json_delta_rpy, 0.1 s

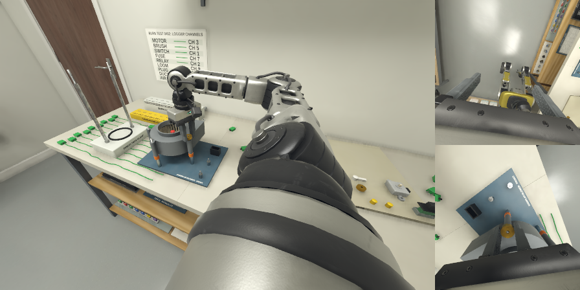R 372 -477 155, 0 0 -100, 31 95 0, 27. L 299 164 442, 0 0 -100, 0 -100 0, 110. Base. Head -66 38. Camera 75 -79 490, 32 -72 -61, -91 -41 0

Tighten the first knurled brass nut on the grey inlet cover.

{"right": {"rotation": {"roll": 0.0, "pitch": 0.0, "yaw": -12.2}, "grip": 0.00}}
